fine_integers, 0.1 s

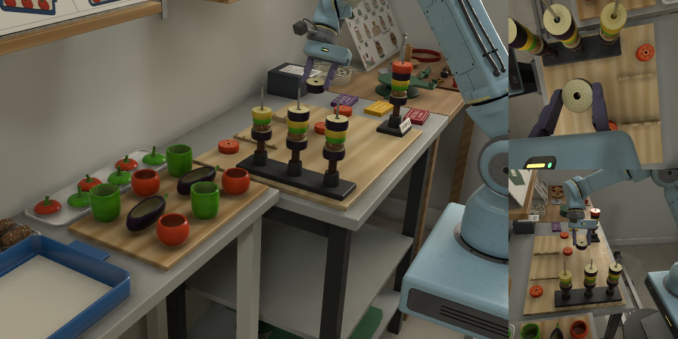R 541 -115 208, 4 56 -83, 100 1 6, 44. Camera -20 1098 636, 45 -78 -45, -86 -51 2
54078,-11502,20825,-18696,-19301,-6379,4388

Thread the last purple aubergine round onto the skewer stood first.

57683,-7894,23094,-20093,-17422,-6878,3962
